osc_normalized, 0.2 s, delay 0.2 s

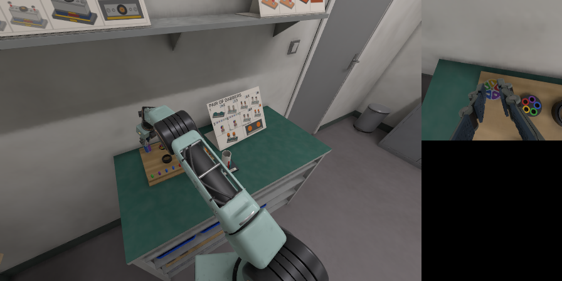R 695 462 99, 33 39 -86, 76 -65 -1, 24. Base. Camera 2 129 737, 72 -5 -69, -7 -100 0

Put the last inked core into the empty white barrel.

[-0.020, -0.070, 0.068, 0.001, 0.000, -0.081, 0.72, 0.000, 0.000, 0.000]
